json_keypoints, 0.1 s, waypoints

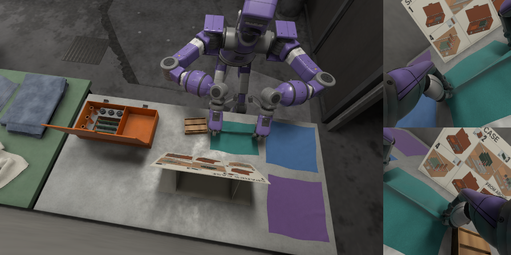R 593 -117 35, 0 0 -100, 100 -1 0, 0, tips 15 39 125, 25 48 125, 5 50 125, -10 43 55. L 593 82 35, 0 0 -100, -100 0 0, 0, tips 14 -38 125, 23 -47 125, 7 -48 125, -10 -43 56. Base. Camera 1062 -193 955, -46 -5 -89, -12 99 1
{"right": {"points": [592.8, -117.7, 154.8, 582.9, -117.4, 34.8, 602.9, -117.5, 34.8], "thumb": [14.6, 39.2, 125.0], "index": [24.5, 47.5, 124.8], "middle": [5.4, 49.7, 125.4], "ring": [-9.9, 43.4, 55.4]}, "left": {"points": [593.0, 82.5, 154.5, 582.5, 82.3, 34.6, 602.5, 82.2, 34.5], "thumb": [13.9, -37.8, 124.7], "index": [23.0, -47.2, 124.7], "middle": [6.5, -48.2, 125.1], "ring": [-9.9, -42.9, 55.6]}, "base": [0.0, 0.0, 0.000]}

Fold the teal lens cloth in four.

{"right": {"points": [593.4, -119.0, 180.6, 583.0, -118.2, 60.6, 603.0, -118.4, 60.6], "thumb": [20.0, 74.7, 107.2], "index": [17.7, 31.4, 117.1], "middle": [4.8, 34.0, 115.7], "ring": [-9.9, 43.4, 55.3]}, "left": {"points": [593.3, 82.2, 179.8, 583.3, 83.0, 59.8, 603.3, 83.1, 59.8], "thumb": [19.1, -73.1, 107.2], "index": [18.5, -31.3, 117.0], "middle": [3.6, -32.2, 115.4], "ring": [-9.9, -43.0, 55.5]}, "base": [-0.2, 0.2, 0.000]}
